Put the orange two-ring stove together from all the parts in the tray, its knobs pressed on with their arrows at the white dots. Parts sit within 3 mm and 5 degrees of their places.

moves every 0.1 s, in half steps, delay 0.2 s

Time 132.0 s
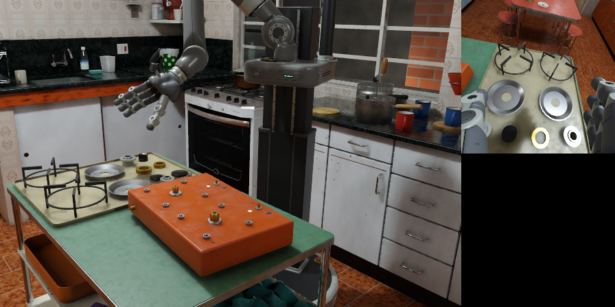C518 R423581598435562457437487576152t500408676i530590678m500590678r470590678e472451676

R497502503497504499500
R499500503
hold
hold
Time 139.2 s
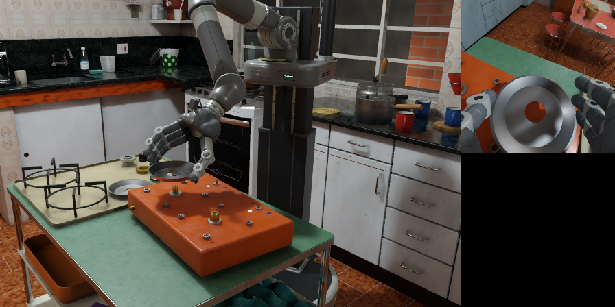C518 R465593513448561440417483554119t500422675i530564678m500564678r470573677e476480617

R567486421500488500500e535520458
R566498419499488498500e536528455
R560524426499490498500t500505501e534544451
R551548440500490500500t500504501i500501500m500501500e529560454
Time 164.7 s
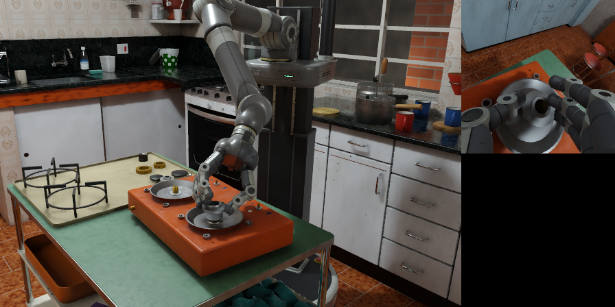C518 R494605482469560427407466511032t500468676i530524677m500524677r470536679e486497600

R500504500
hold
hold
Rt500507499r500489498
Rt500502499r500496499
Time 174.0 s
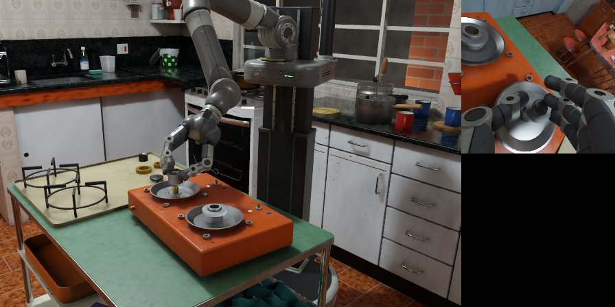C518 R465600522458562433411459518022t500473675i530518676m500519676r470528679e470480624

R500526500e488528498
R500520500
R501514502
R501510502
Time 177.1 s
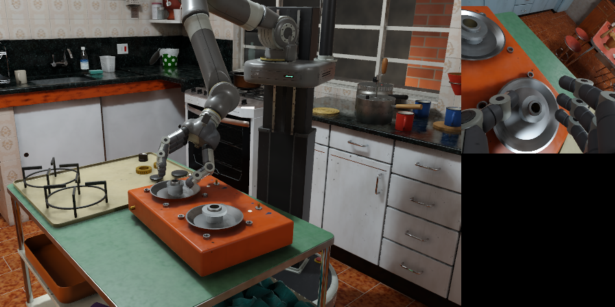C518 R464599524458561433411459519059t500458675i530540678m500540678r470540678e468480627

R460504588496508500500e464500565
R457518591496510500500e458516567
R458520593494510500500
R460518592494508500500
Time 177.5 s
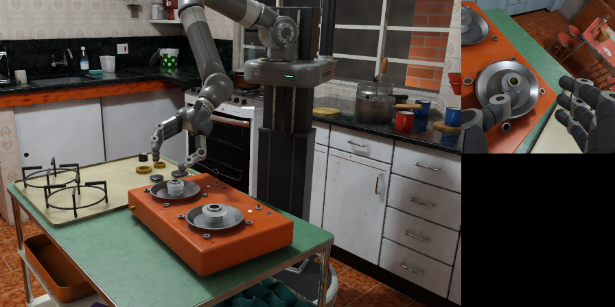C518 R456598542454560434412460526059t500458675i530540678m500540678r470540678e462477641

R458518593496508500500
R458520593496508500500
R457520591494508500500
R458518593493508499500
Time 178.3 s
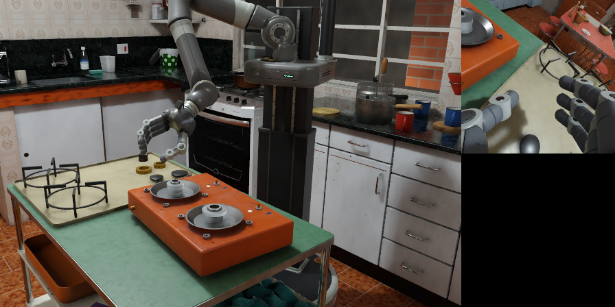C518 R438606583446555436416464540059t500458675i530540678m500540678r470540678e452484674

R458520593494508500500
R460526588494508500500
R462530582496508500500
R473532561498506501500
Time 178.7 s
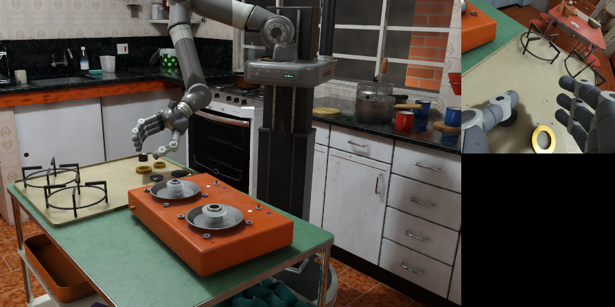C518 R429610603442552437418466546059t500458675i530540678m500540678r470540678e452488691

R484532535498504501500
R493520514
hold
hold
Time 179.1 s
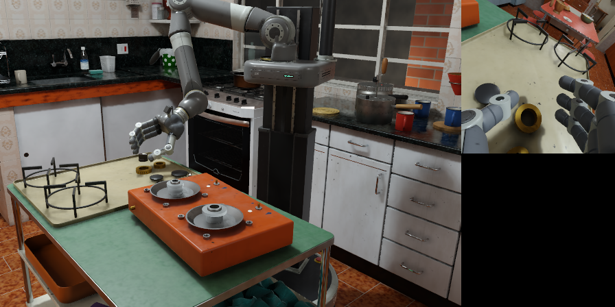C518 R425616612440551438420466549059t500458675i530540678m500540678r470540678e451493698

hold
hold
hold
R500510500
R500526500
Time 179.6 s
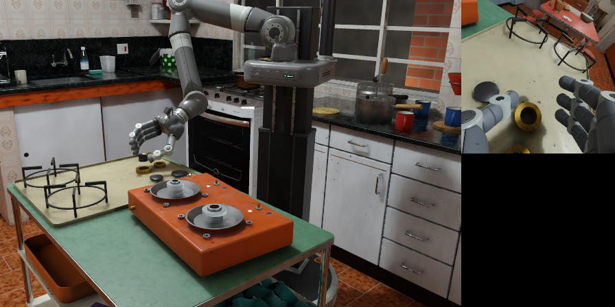C518 R425616613440551438420466550059t500458675i530540678m500540678r470540678e451494698

R500542500
R500550500
R500544500
R502530499
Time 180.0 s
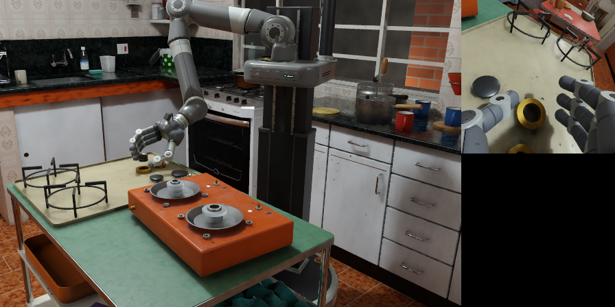C518 R425625613440551438420466549059t500458675i530540678m500540678r470540678e450502698

R503516501
Rt500499501
Rt500498501
hold
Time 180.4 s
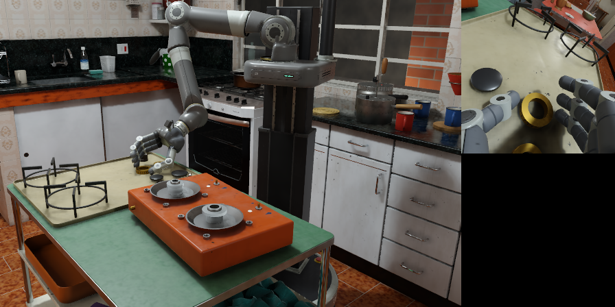C518 R425628612440550438420466550057t500459675i530540678m500540678r470540678e449506698

Rt500502501i500496500m500496500r500496500
Rt500511501i500489501m500488500r500488500
Rm500488500r500488500
Rt500511500i500488500m500489500r500488500
Rt500500499i500502499m500502499r500500499
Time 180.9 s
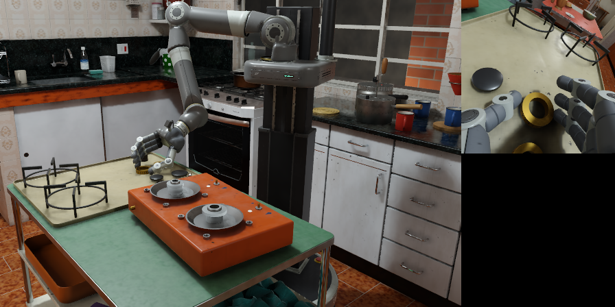C518 R425628613440551438420467550042t500466676i530532678m500531678r470533678e449506698

Rt500504498i500502499m500502499r500497498
Rt500508497i500502499m500501499r500495498
Rr500494498
R500498500t500510497i500495499m500495499r500490498
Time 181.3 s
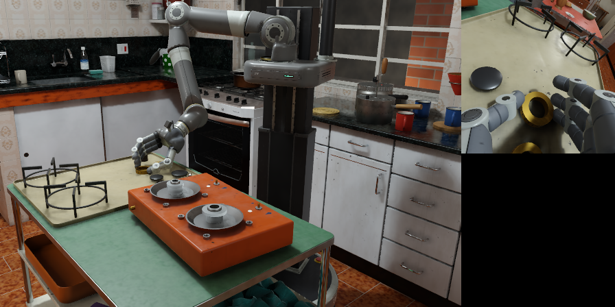C518 R425629613440551438420466550039t500467675i530531677m500530677r470535678e449506698

R500478500t500509498
R501454497r500488498
R506426489i500498500m500498500
R514410475500498500500m500498500r500487498
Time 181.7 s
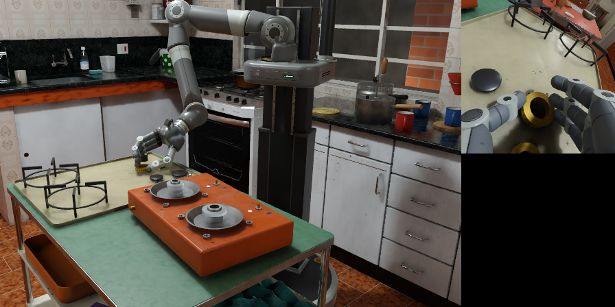C518 R425624613440551438420466550033t500470675i530527677m500526676r470536678e450501698

R525416451500496500500t500508498i500498500
R536434429500494500500
R545458415500492500500
R549476409501492502500
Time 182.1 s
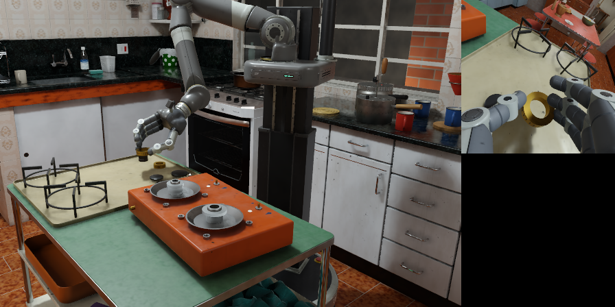C518 R429608605442551437419466548031t500470675i530525677m500524676r470535679e452488695

R550484406501492502500
R552488405500492500500
R552488405500492500500
R550488406500490500500
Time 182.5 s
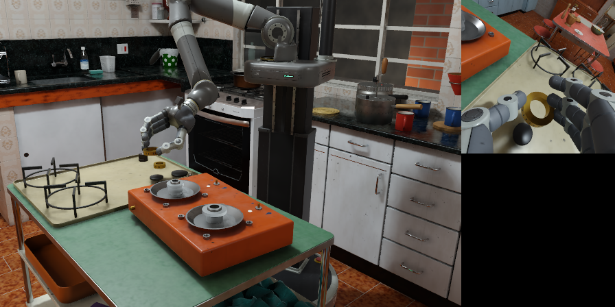C518 R440603585445551434416466543031t500470675i530525677m500524676r470535679e451485681

R550488406500490500500
R551488408500492500500
R553488407500492500500
R553488407500492500500t500509498m500499500r500486497
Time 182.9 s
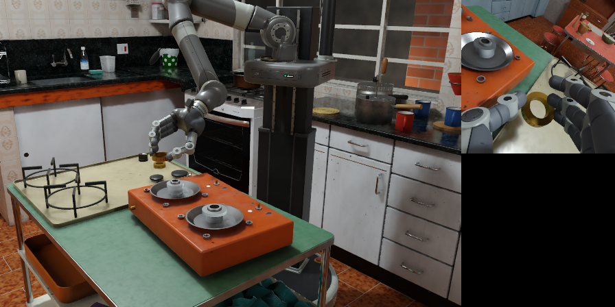C518 R452600561450551430413466536031t500470675i530525677m500524676r470535679e452487660

R552488405500492500500
R550488406501492502500
R551486408501490502500e528502430
R551486408500490500500e528506437
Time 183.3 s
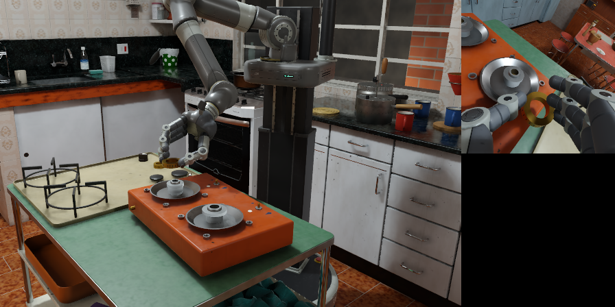C518 R462598543454551428412465532030t500470675i530525677m500523676r470535679e455488647

R550486406500492500500e530506436
R550488406500492500500e533506437
R552488405500492500500e537504437
R553488407500492500500e540506438
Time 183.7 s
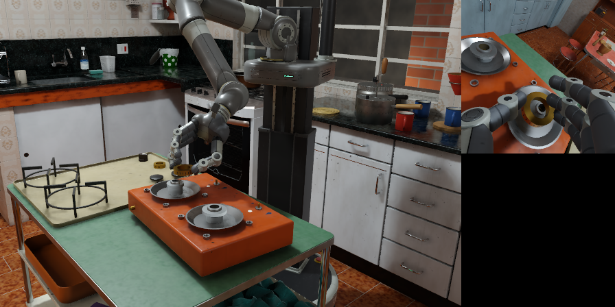C518 R474595519459551425410465525030t500470675i530525677m500523676r470535679e464489628

R551486408500492500500e541506442
R551488408502490499500e544510443
R549494409500490500500e545516445
R547500414500492500500e543522448
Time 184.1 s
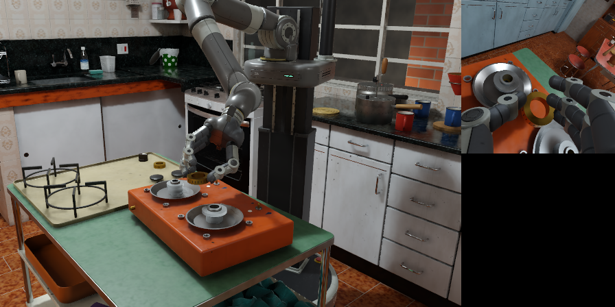C518 R486593498464552423408465519030t500470675i530525677m500523676r470535679e473491614

R536512435500494500500
R523520460500496500500
R507514484
hold
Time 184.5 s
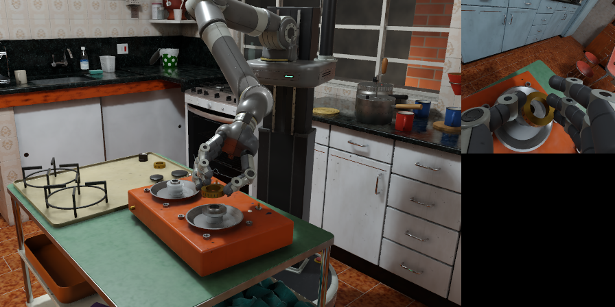C518 R494595483467552421408465515030t500470675i530525677m500523676r470535679e481496605

R499498503
hold
R500500500
R500506500
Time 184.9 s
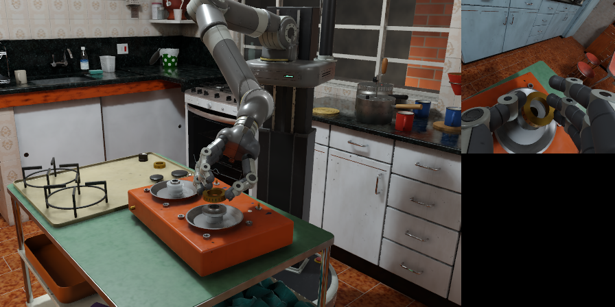C518 R494596483467552421408465515030t500470675i530525677m500523676r470535679e481497604

R500512500498500501500
R500518500
R498522501
R498520501
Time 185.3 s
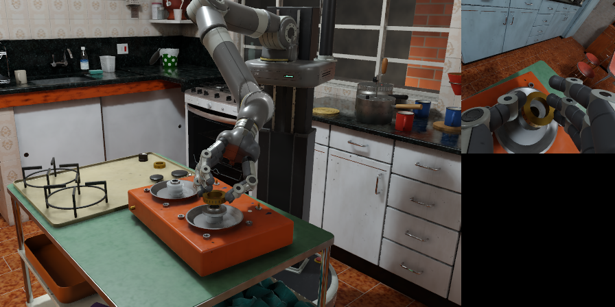C518 R494598482467551421408465515030t500470675i530525677m500523676r470535679e481499604

R500516500
R501512502
R501508502
hold
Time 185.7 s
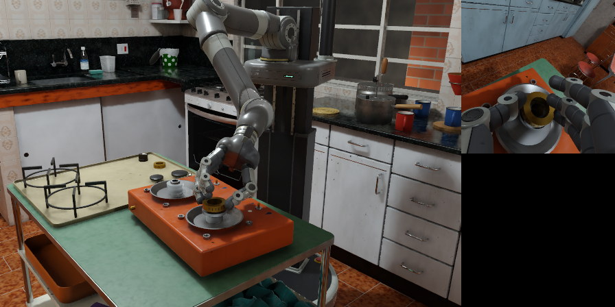C518 R494602482467551421408464515030t500470675i530525677m500523676r470535679e481503603

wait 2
R500500500t500504499r500492498
Rt500501500r500499500
Rt500498500i500502500m500502500r500502500
Rt500497500i500503500m500503500r500503500
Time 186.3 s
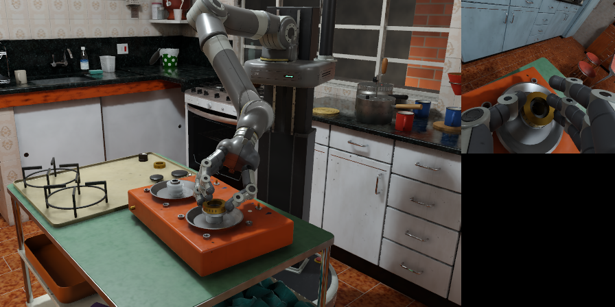C518 R494603482467551421408464515030t500470675i530525677m500523676r470536679e481503603

Rt500496500i500505500m500505500r500503500
Rt500491500i500510501m500512501r500507500
Rt500491500i500512501m500513501r500506499
Ri500510501m500511501r500502499
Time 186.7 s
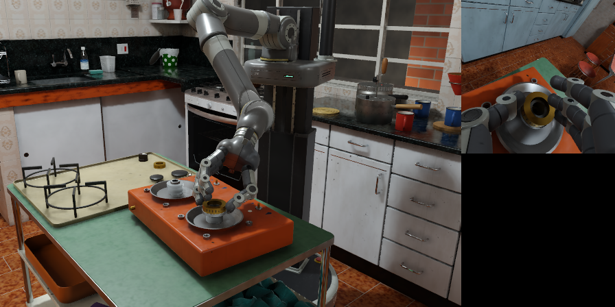C518 R494603482467551421408464515037t500466675i530528677m500527676r470539679e481503603

Rr500498500
Rm500503501r500497500
R500488500
R499468503i500501500m500501500
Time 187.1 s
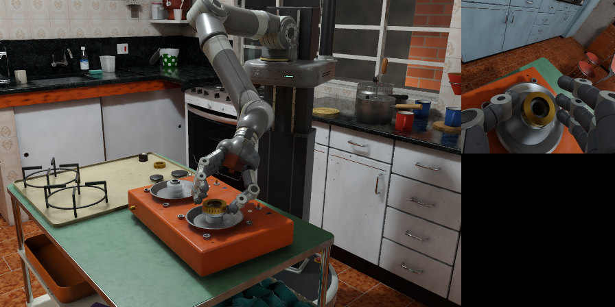C518 R494603482467551421408464515057t500459675i530539678m500539678r470542678e481503603

R492452518500504500500e489460520
R482448546500508500500
R471462572500512500500
R463490589501514502500
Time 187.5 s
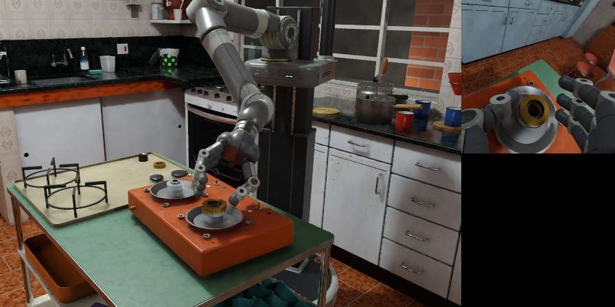C518 R493597484466551421408464516058t500458675i530539678m500540678r470541678e480498605

R459510596503516501500
R458518599503518501500e466494540
R458518599501518502500
R461518600500518500500
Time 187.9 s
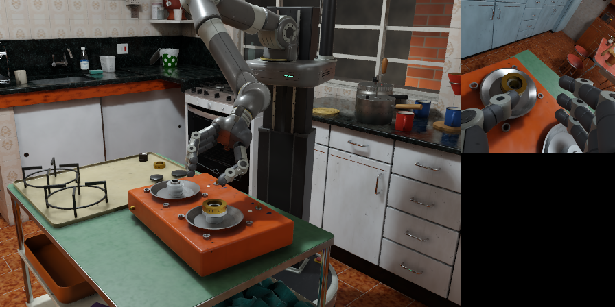C518 R485593505457552426411464526058t500458675i530540678m500540678r470541678e472490616

R460516598500518500500
R458516599503518501500
R458516599503518501500e475502538
R460516598501518502500e473510539
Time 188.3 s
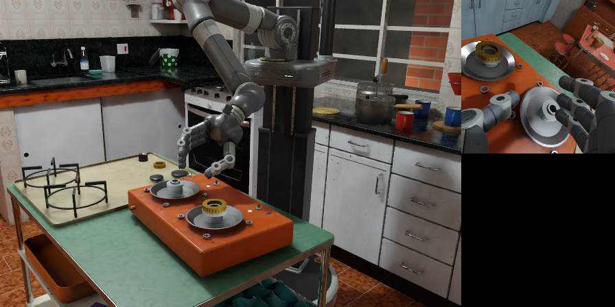C518 R476597527448552432415464537058t500458675i530540678m500540678r470541678e466489625

R458518599501520502500e473510539
R458518599503520501500e475508540
R460518598503518501500
R460516598501518502500
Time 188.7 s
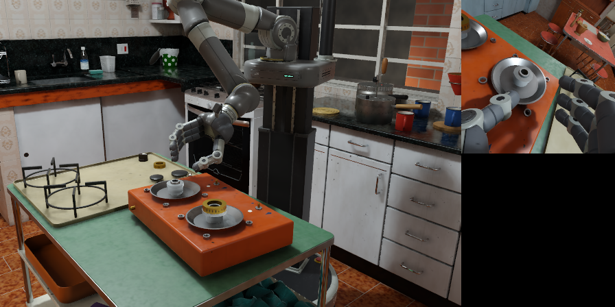C518 R468599546440552439420463547058t500458675i530540678m500540678r470541678e461489632

R459516596501518502500
R459516596500518500500e477512550
R460516598500518500500e477512555
R458516599503518501500e479510554
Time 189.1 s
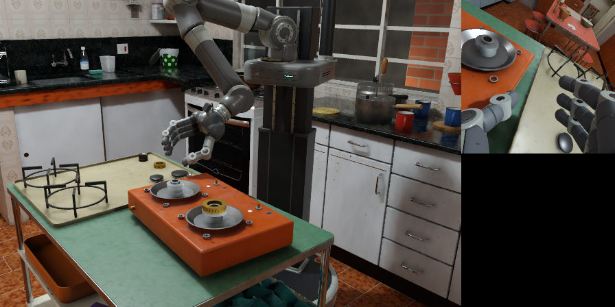C518 R458603571432552449428462558058t500458675i530540678m500540678r470541678e455491645

R458514597503518501500
R459514596501518502500
R459516596501518502500
R460516598503518501500
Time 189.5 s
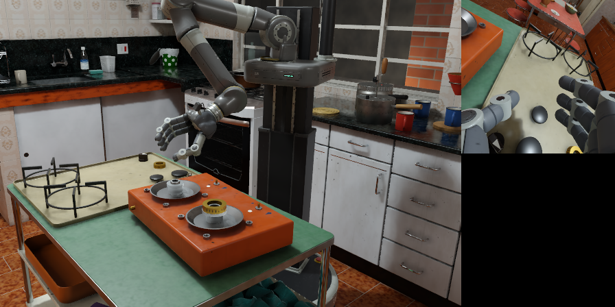C518 R449606593425552459436461566058t500458675i530540678m500540678r470541678e451492657

R459518596503518501500
R461524594501516502500
R467530578501514502500e490524549
R477532555500510500500e493530535
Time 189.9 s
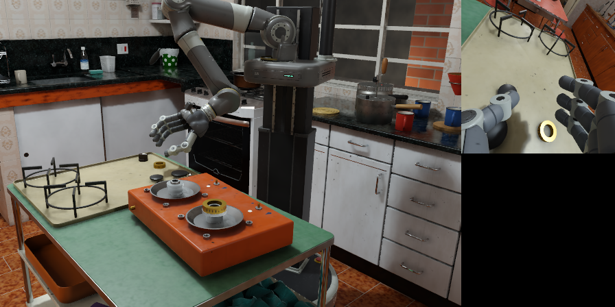C518 R441610615420552469445460574058t500458675i530540678m500540678r470541678e449494669

R488526529500506500500
R495512509
hold
hold
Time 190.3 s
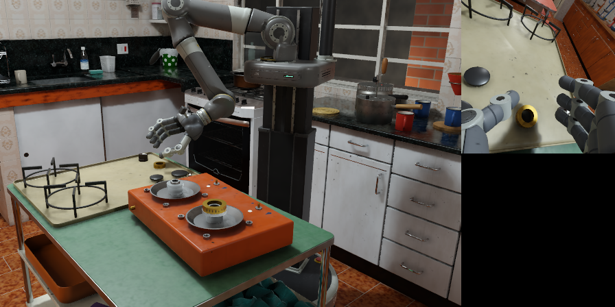C518 R436616625418552474450460577058t500458675i530540678m500540678r470541678e448498674

hold
hold
hold
R502500499
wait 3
Rt500504500i500496500m500495500r500495499
hold
Rt500504500i500496500r500495500
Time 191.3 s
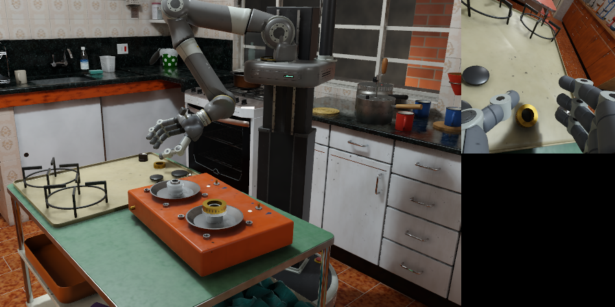C518 R436616625418552474450460577057t500459675i530539678m500539678r470540678e448499674

Rt500500501i500500501m500501500r500500501
Rt500509498i500496499m500496499r500496499
Rt500502500i500497500m500498500r500498500
Rt500510498i500494499m500494499r500494499
Rt500499501i500499501m500500501r500499501
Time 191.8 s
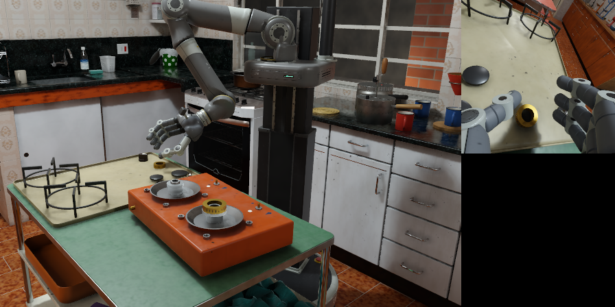C518 R436616625418552474450460577047t500464675i530535678m500535677r470535678e448499674

R500506500
R500518500
R500532500
R499546498
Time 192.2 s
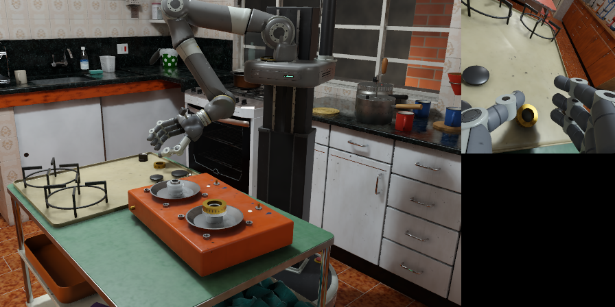C518 R436617625418552474450460577044t500466676i530533678m500534678r470533678e447501674

R499548498
R500540500
R503524501
R503510501
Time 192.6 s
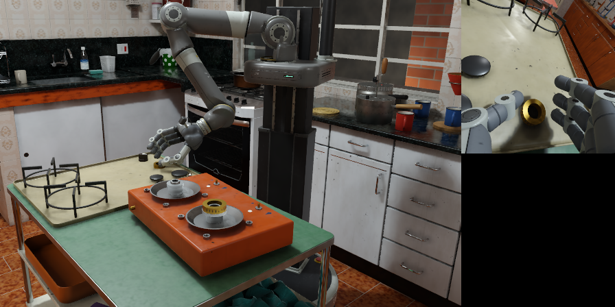C518 R436627625418552474450460577046t500465676i530533678m500534678r470533678e446510672

Rt500497501
Rt500496501
Rt500495501
Rt500506501i500491500m500491500r500491500
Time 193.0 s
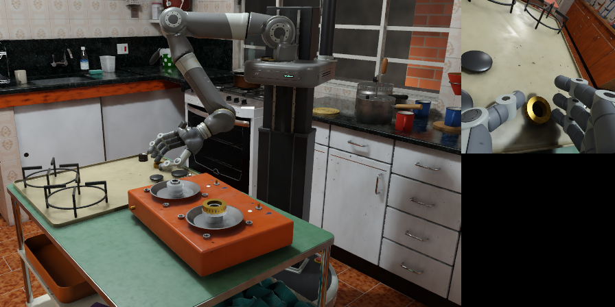C518 R436628624418551473450461577043t500467675i530533678m500534678r470533678e446512673

Rt500510501i500487500m500488500r500487500
Rt500511501i500487500m500487500r500491500
Rt500499500i500500499m500500499r500499499
Rt500502498i500502499m500502499r500497498
Rt500505496i500501498m500501498r500493497
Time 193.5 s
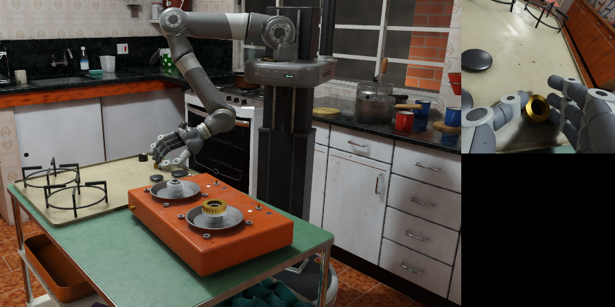C518 R437629625418551474450460577025t500474677i530522678m500522678r470528679e446512672

Rt500508497i500497499m500497499
Rt500509497i500495499m500495499r500491498
R500490500
R500470500r500490498
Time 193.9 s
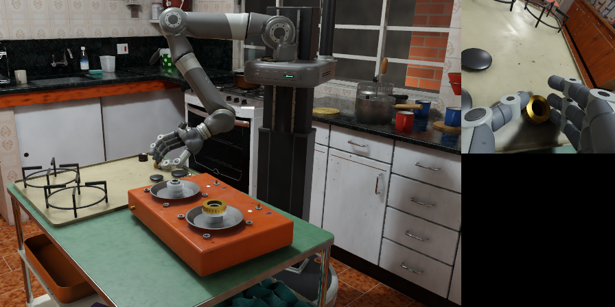C518 R437629625418551474450460577024t500475674i530522677m500522677r470528678e446512672

R502448488500498500500t500506499
R509432470502494499500t500502500i500502501m500502501r500492498
R517436446502490499500t500503500i500501501m500501501r500491498
R524456421500486500500t500505499
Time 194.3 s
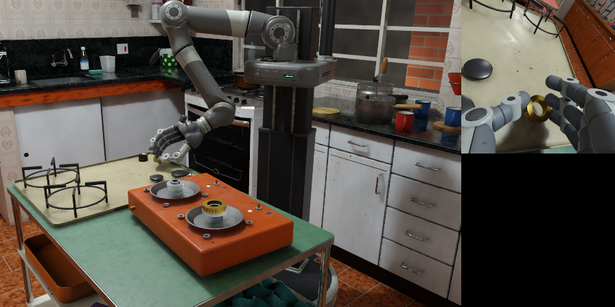C518 R437621623419552473449460576022t500475675i530520676m500520676r470528679e447506672

R528470409501484502500t500507498i500499500m500499500r500491498
R527476407501484502500t500509497i500498499m500498499
R527476407500482500500t500509497r500490497
R529476406500482500500t500510497i500497499m500497499r500489497e515478453
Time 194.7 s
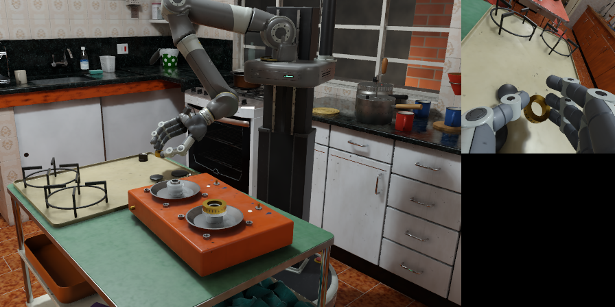C518 R443611603422552464441459569023t500475675i530520677m500521677r470528679e450494660

R529476406500482500500r500488497e516480455
R527476407500482500500e519478456
R527476407500482500500e522476454
R529476408502482499500e522476459
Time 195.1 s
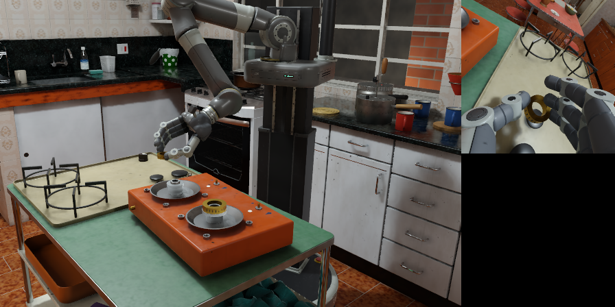C518 R449606582428552454432459561019t500476675i530518676m500518676r470528679e454490650

R527474407500480500500
R527476407500480500500
R527476407502482499500
R527476407500482500500
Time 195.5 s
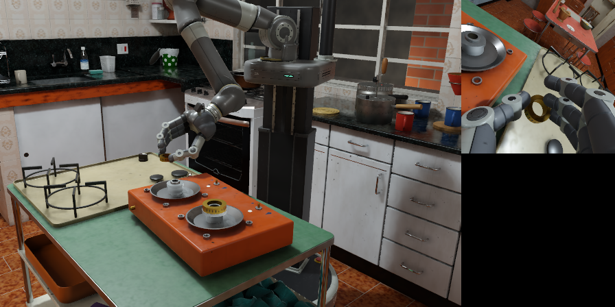C518 R455601561435552445424458550019t500476675i530517676m500518676r470528679e459485640

R527476407500482500500
R527476407500482500500e522488469
R528480409500482500500e520494470
R528486409502482499500e519500468
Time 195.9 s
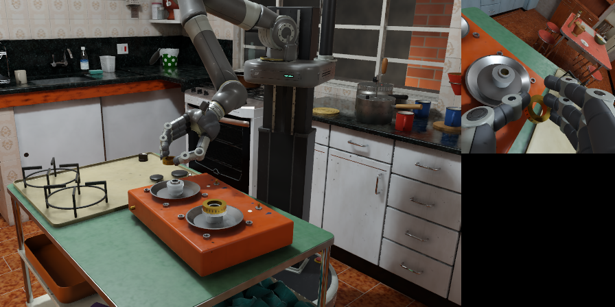C518 R460596542441552438419458541019t500476675i530517676m500518676r470528679e463482634

R522496422502484499500
R516510448500490500500
R508514473500494500500
hold
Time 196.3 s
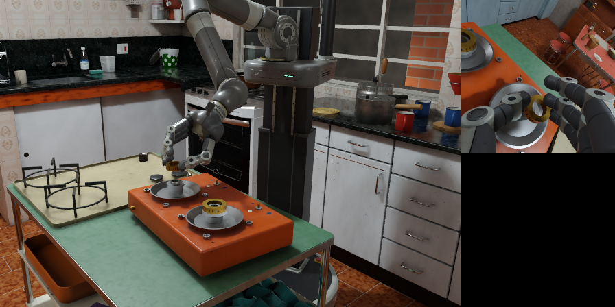C518 R466595523449553432415457530019t500476675i530517676m500518676r470528679e468483625

R498502501
hold
hold
hold
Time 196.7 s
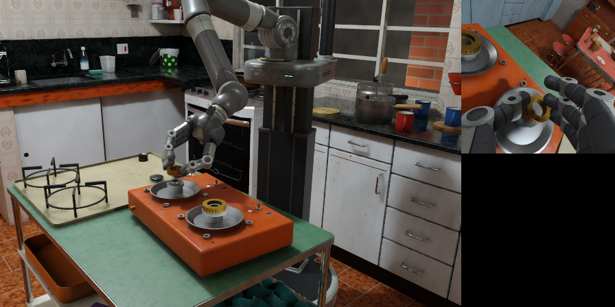C518 R466596522450553431414457529019t500476675i530517676m500518676r470528679e468484624

R501506502499500503500
R502512504497500503500
R501518502
R500522500
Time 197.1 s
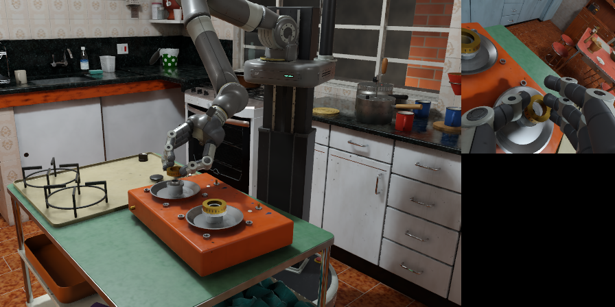C518 R466597522450552431415456529019t500476675i530517676m500518676r470528679e467486624

R501522502
R501518502
R500510500
R500508500
